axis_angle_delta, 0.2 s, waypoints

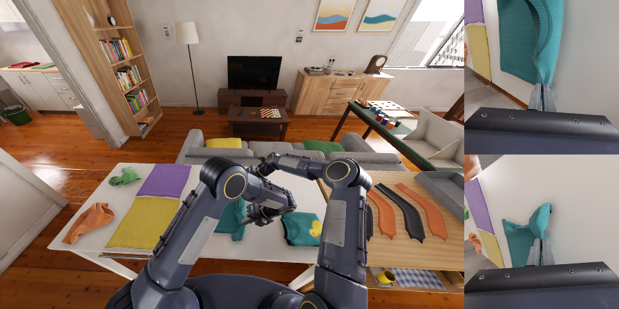R 588 -37 914, 0 60 -80, 0 -80 -60, 3. L 379 -37 914, 0 60 -80, 1 -80 -60, 3. Base. Camera 58 3 1596, 75 4 -66, 5 -100 0

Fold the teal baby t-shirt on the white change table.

right position: 0.0 -2.0 -1.7; rotation: -1.00 0.01 0.04 1.6; gripper: 0.0
left position: 0.0 -1.9 -1.8; rotation: -1.00 -0.05 0.04 2.9; gripper: 0.0
base: 0.1 0.1 0.0
